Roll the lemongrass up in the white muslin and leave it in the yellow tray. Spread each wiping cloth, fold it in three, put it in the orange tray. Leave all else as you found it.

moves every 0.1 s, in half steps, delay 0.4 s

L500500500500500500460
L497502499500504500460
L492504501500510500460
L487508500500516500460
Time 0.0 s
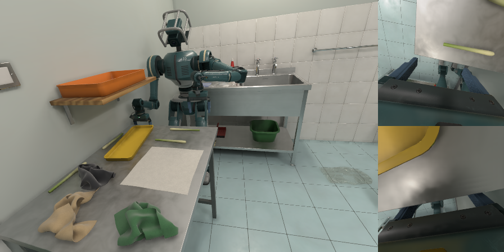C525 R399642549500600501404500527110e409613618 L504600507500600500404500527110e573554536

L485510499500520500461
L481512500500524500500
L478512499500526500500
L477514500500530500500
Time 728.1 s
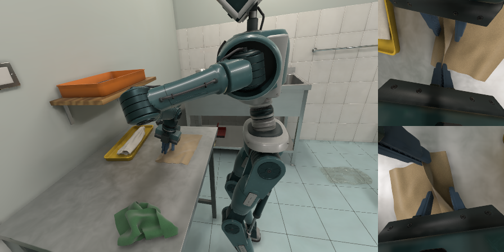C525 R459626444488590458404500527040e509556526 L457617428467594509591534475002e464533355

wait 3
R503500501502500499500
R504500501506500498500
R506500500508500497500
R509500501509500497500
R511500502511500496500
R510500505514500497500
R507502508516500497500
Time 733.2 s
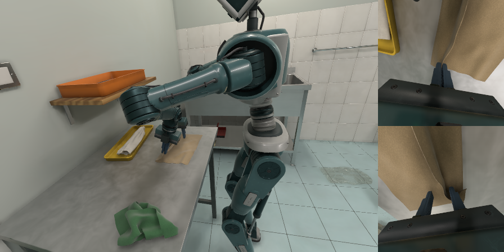C525 R474625478506598520404500527040e505543529 L457617428467594509591534475002e464533355

hold
R501500502
hold
hold
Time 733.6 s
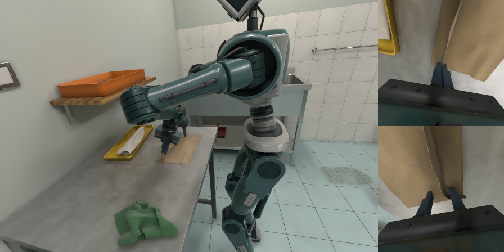C525 R475625481506598520404500527040e506543531 L457617428467594509591534475002e464533355

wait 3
R501500502494500502500
R499502503487500505500
R499502504483500506500
R499502504479500507500
R499502504477500506500
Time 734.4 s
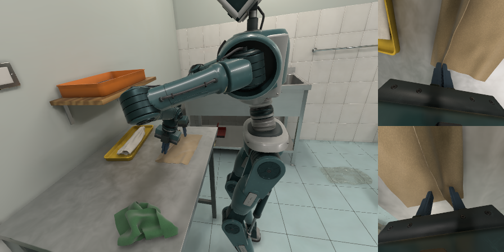C525 R475625481505598519404500527040e507543532 L457617427467594509591534475002e464533355

R501502504479500505500
R499502504483500506500
R499502504487500505500e519496519
R499502503492500503500
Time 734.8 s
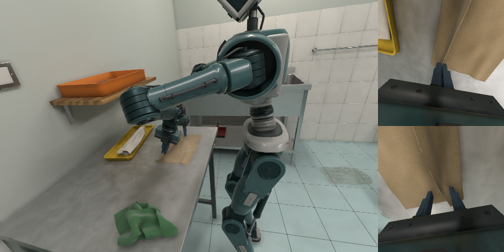C525 R475626482501600504404500527040e513543539 L457617428467594509591534475002e464533355

R500500500496500501500
hold
hold
hold
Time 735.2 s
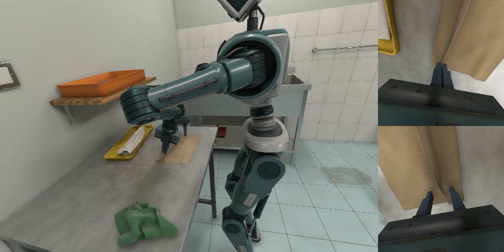C525 R475626483498600494404500527040e517543543 L457617428467594509591534475002e464533355

hold
hold
R500502500
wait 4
R502500499 L502502499501500502500
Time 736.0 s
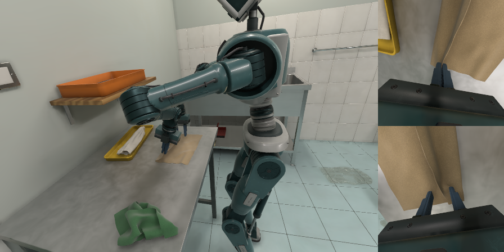C525 R475626483498600493404500527040e517543544 L457617428467594509591534475002e464533355

R504500501502500499500 L504502499501500504500
R505502502504500499500 L504504499502500506500
R507502502504500499500 L504504499503500508500
R507502502504500499500 L506506498503500509500
R509502501504500499500 L506506498503500509500
R508502499504500499500 L506506498503500509500
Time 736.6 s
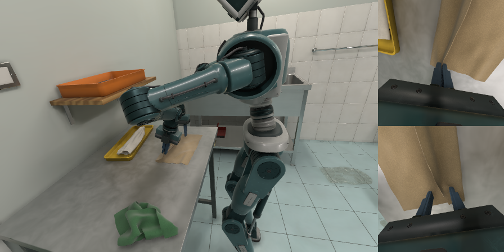C525 R476626483498600494404500527040e517543543 L457617427466593509590536475002e464534355

R510502499504500499500 L506506498503500509500
R513502500504500499500 L506508498503500509500
R513504500504500499500 L506508500503500509500e500508506
R511504501 L506510500503500509500
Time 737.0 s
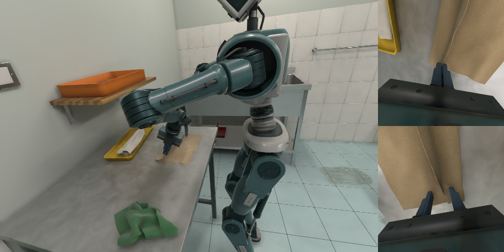C525 R477627483499600497404500527040e517543543 L458618427460591511588542476002e465536354

R512502498502500499500 L504510501501500510500
R512502498 L506512498501500510500
R512502498 L506512498503500509500
R510502499 L506512498503500508500
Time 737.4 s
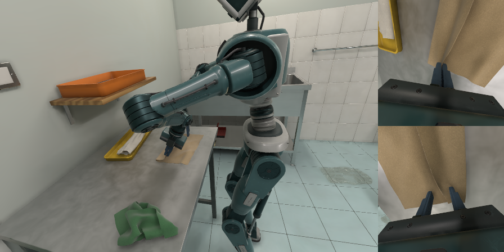C525 R479627483500600499404500527040e517544543 L459620427454587514584548477002e465539355

R508500499 L506510500502500506500
R506500500 L503508501502500506500
R506500498 L500506500502500506500
hold
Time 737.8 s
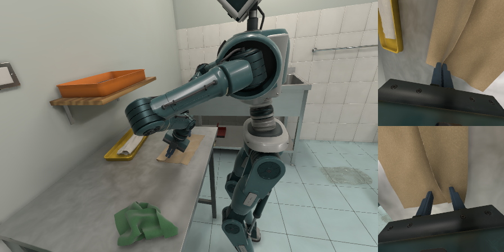C525 R482628483500600500404500527040e517544543 L461622427448584515581554478002e466542356

hold
hold
R498496501500502500492 L506500498499500496530
R499492503 L509500497495500491500
